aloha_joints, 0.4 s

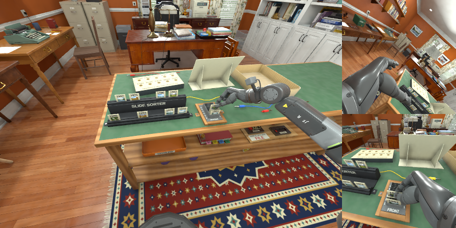R joints 49 68 -34 97 -95 50 -144, 548 -337 86, 12 58 -81, 99 -14 4, 0, tips 17 39 125, 17 53 126, 6 45 63, -10 43 56, -22 42 51. L joints 9 50 68 143 81 -86 97, 325 369 336, 71 -67 -20, -69 -73 0, 96, tips 15 12 123, 21 -106 124, 4 -106 125, -13 -107 122, -28 -104 102. Torso joints 192. Base. Head -10 37. Camera 127 -16 481, 69 -14 -70, -18 -98 2
[0.156, 0.878, 1.186, 2.498, 1.407, -1.501, 1.689, 1.00, 0.015, 0.012, 0.123, 0.021, -0.106, 0.124, 0.004, -0.106, 0.125, -0.013, -0.107, 0.122, -0.028, -0.104, 0.102, 0.854, 1.195, -0.600, 1.686, -1.652, 0.868, -2.521, 0.00, 0.017, 0.039, 0.125, 0.017, 0.053, 0.126, 0.006, 0.045, 0.063, -0.010, 0.043, 0.056, -0.022, 0.042, 0.051, 0.192, 0.000, 0.000, 0.000, -0.180, 0.654]

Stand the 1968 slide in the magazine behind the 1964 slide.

[0.156, 0.878, 1.185, 2.498, 1.406, -1.501, 1.689, 1.00, 0.015, 0.012, 0.123, 0.021, -0.106, 0.124, 0.004, -0.106, 0.125, -0.013, -0.107, 0.122, -0.028, -0.104, 0.102, 0.843, 1.193, -0.603, 1.684, -1.655, 0.855, -2.523, 0.00, 0.018, 0.048, 0.122, 0.018, 0.044, 0.122, 0.006, 0.045, 0.063, -0.010, 0.043, 0.055, -0.021, 0.041, 0.052, 0.192, 0.000, 0.000, 0.000, -0.179, 0.654]
